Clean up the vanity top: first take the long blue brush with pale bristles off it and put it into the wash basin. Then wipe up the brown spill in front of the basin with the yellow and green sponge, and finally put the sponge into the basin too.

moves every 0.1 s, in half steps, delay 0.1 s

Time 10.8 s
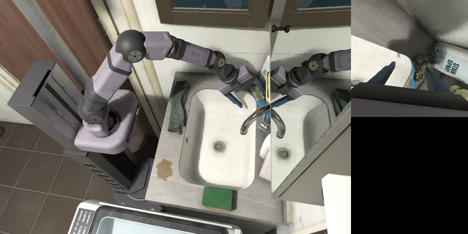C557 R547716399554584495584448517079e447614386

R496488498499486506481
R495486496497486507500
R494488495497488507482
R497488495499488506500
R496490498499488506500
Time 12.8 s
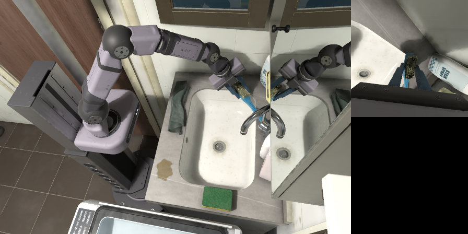C557 R534709404547588500584455529036e438607385

R446514465498524511500
R463520443498530514500
R470524433498534514500
R471532435498534514500
R477550450498528514500
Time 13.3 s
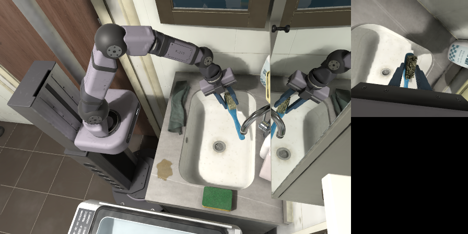C557 R523715389534593487594466505036e438606383

R483568465498522511500
R491578480500516510500
R494578492501510509500
R497574495500508507500
R498564497499506506500
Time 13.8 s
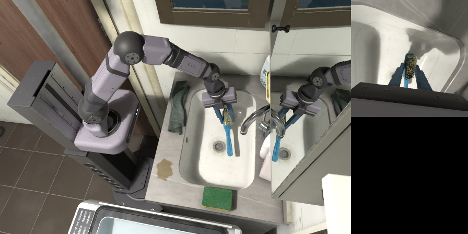C557 R520734384523596483597475492036e447613384

R499548498
R500534500
R500518500
hold
hold
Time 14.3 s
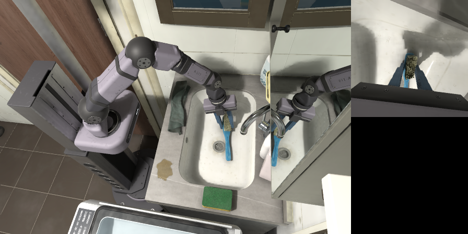C557 R520744384521596482597477490036e453620385

hold
hold
R500504500
R500508500
R500512500
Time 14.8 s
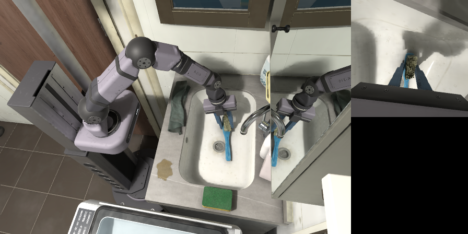C557 R520744384521596482597477490036e453621385

R500500500
hold
hold
hold
hold
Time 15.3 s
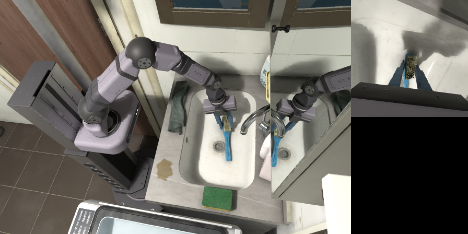C557 R520744384521596482597477490036e453621385

hold
R500498500500502500513
R500498500500502500526
R498498501
R496498501
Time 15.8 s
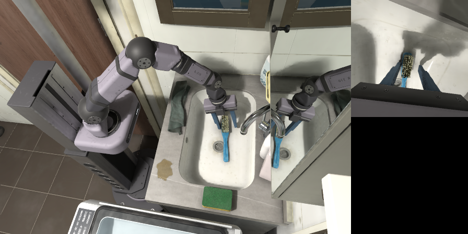C557 R520744384521596482597477490062e453621385

R497498500
hold
hold
R498476497502502499500
R496448491503506498500
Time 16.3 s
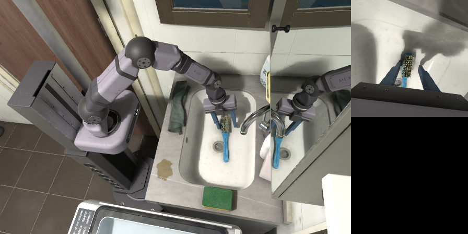C557 R520743384521596482597477489062e453620385

R491422484505512497500
R487410478506516498503
R482418467509524496500
R476434456511530492504
R474450452511532492500
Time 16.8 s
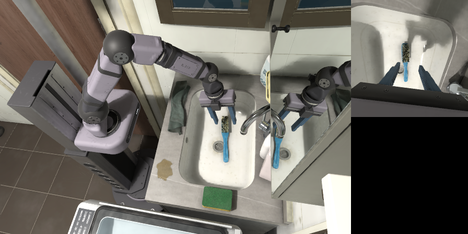C557 R516720376523596486591474469068e439606378

R474462452513532494503
R476468451513532494500
R476468451513534494503
R476468451513534494500
R476468451511534492504
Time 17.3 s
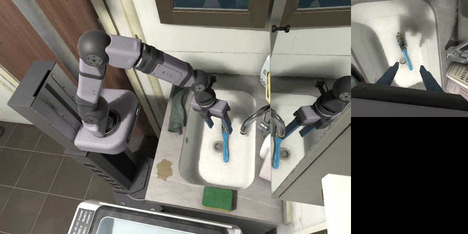C557 R509711364526596490577473442074e429600373

R476468451511532492500
R474468450511532492500
R474468450513532494500
R475468447513532494505
R476472441511534495500
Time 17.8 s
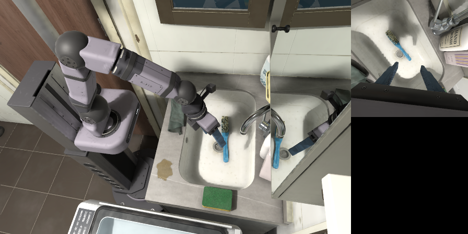C557 R502702348531595493551478417083e416595368

R477476436510534493500
R476480431511532492500
R475482425511532492500
R475486420513534494500
R479488417513534494500
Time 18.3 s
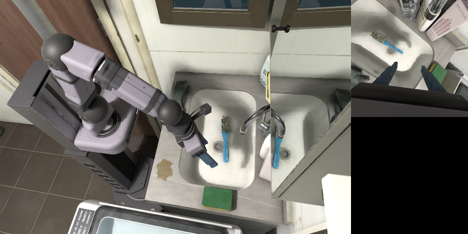C557 R495696328536593494520486403083e410594365

R480490416511532492500
R479492417511532492500
R477492418510532493500
R479490422510530493500
R484492435508524494500
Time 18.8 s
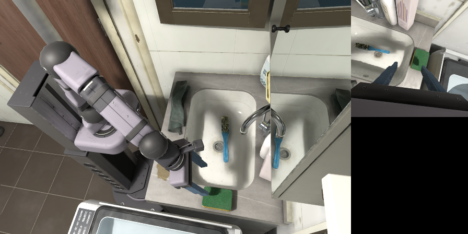C557 R489693306541591493490497401083e411596358

R488496455505518497500
R493498476502510499500
hold
hold
hold
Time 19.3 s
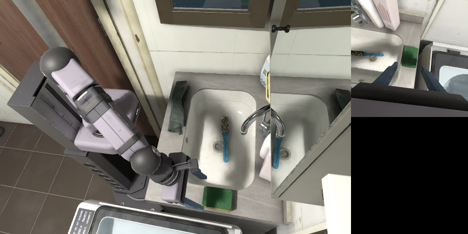C557 R488693299542591492481500402083e411596356

hold
R516514499
R529528497500502500500
R537538494
R539540492500502500500
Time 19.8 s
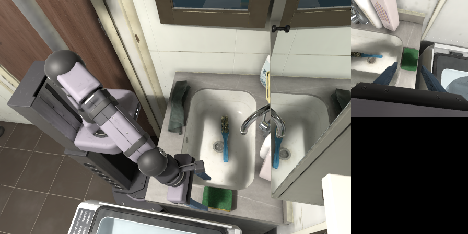C557 R493698299541591492480500402083e416598353

R533540494
R524538496499502498500
R518534497
R513530498
R509518499
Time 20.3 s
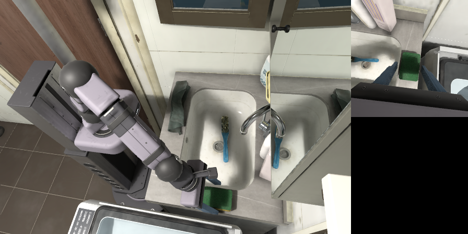C557 R499708298541591491479500402083e423602348

hold
R500498500
R500498500500500500468
hold
R500500500
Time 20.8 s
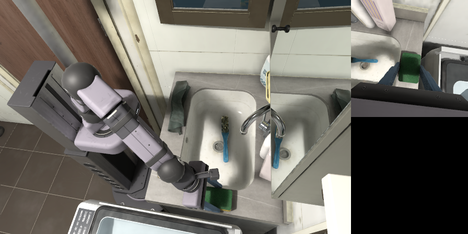C557 R500708298542591491479500402054e423603347

hold
hold
hold
R488484504
R473468507
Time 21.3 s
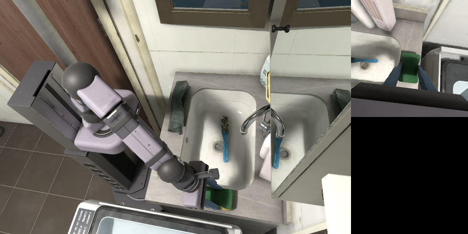C557 R499707298541591491479500402052e422602348

R458462513500496500500
R444468517500490500500
R428482523500484500500
R413494526501478502500
R407500528501474502500
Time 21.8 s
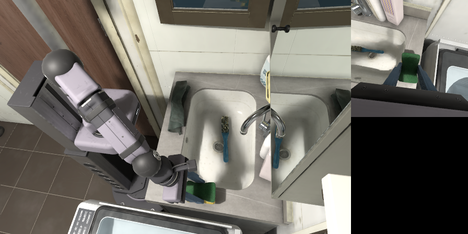C557 R482700303542590496491500400052e410596356

R406500529501472502500
R407500531501474502500
R415502528501476502500
R430510522501482502500
R445518516501488502500
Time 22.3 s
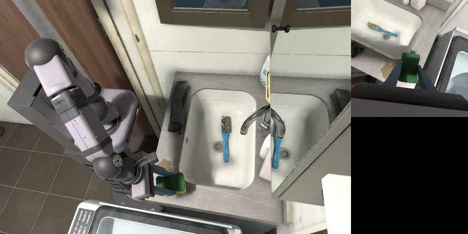C557 R458701310542590505513500401052e401593363

R461524510
R471528508501498502500
R476530507
R480526507
R488516504
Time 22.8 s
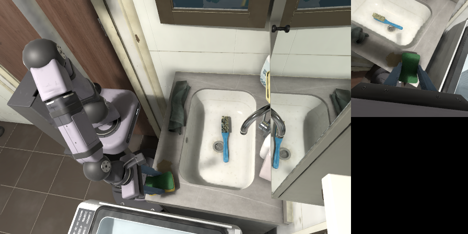C557 R450708313542591507516500401052e400594362

hold
hold
hold
R504504524498488501500
R509506548498478501500
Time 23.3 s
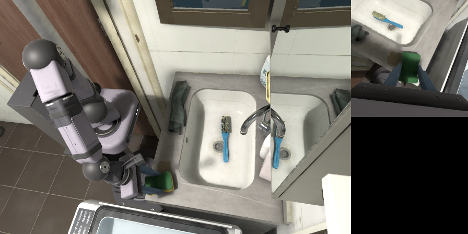C557 R450709313542591507516500401052e400594362

R513506564501474502500
R514504569501472502500
R512504570501470502500
R512504570503470500500
R515504570503472500500
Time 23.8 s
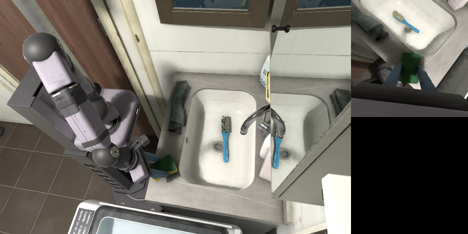C557 R453709330538591516541499409052e399593367

R516502562503474500500
R519502528503488500500
R521504485502506499500
R512504455502518499500
R498502438500526500500
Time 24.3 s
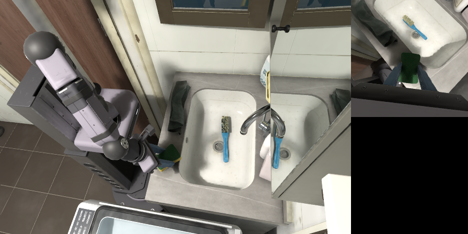C557 R457709334537591520547500412052e400593367

R491502431500528500500
R488502430498528501500
R488502430498530501500
R489498432498528501500
R491486438498522501500
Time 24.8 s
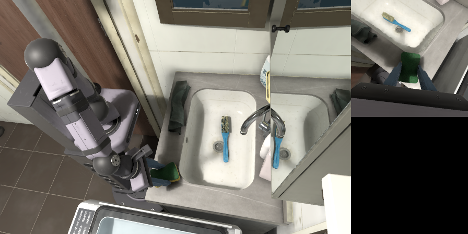C557 R454709317541591510523501403052e402594361

R497472446498514501500
R503460459
R504460471
R501476484
R501492494500502500500
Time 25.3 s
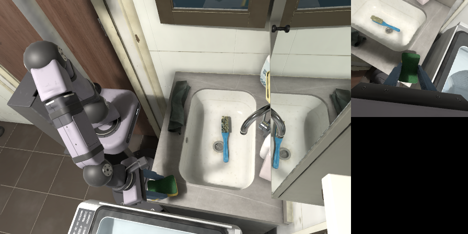C557 R454701307541591507517500401052e401594361

hold
R500500500
R502500503
R518500512499500498500
R537498525
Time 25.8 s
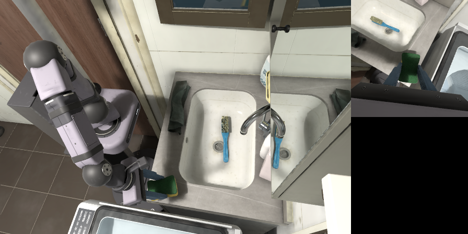C557 R456701308541591507516500401052e401594361

R556496539
R570496548
R579496554
R582494555
R582494555
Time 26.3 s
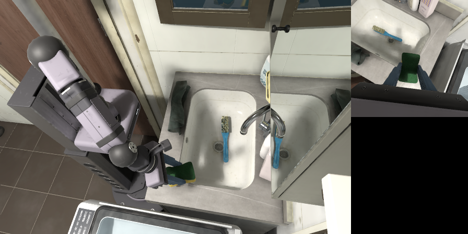C557 R473700319541591506516500401052e403593364

R579500554
R575516552499500498500
R570534551498500501500
R559556542501500504500
R544576535501500504500
